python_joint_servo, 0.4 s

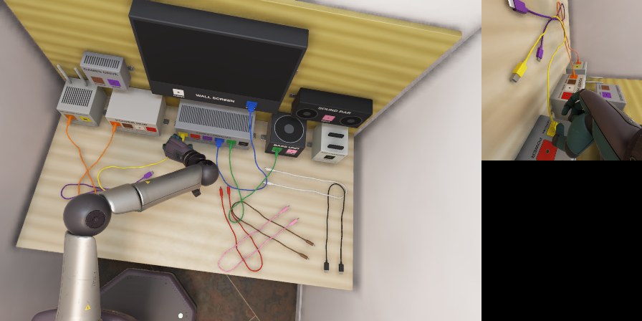R joints -3 69 -49 73 -70 -82 0, 713 -112 80, 73 1 -68, -2 100 0, 9, tips 18 30 106, 18 64 107, 7 44 73, -10 40 64, -21 38 57. Torso joints 620. Base. Camera 310 -265 1158, 33 -6 -94, 12 -99 11
arm.servo_j([-0.048, 1.197, -0.853, 1.276, -1.226, -1.426, 0.006])
arm.gripper.move(0.009)
arm.move_thumb(0.018, 0.030, 0.106)
arm.move_index(0.018, 0.064, 0.107)
arm.move_middle(0.007, 0.044, 0.073)
arm.move_ring(-0.010, 0.040, 0.064)
arm.move_little(-0.021, 0.038, 0.057)
torso.move(0.620)
base.move(0.000, 0.000, 0.000)

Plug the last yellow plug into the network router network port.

arm.servo_j([-0.240, 1.011, -0.941, 1.701, -1.200, -1.301, 0.049])
arm.move_index(0.018, 0.063, 0.107)
arm.move_middle(0.007, 0.044, 0.074)
arm.move_ring(-0.010, 0.040, 0.066)
arm.move_little(-0.021, 0.038, 0.058)
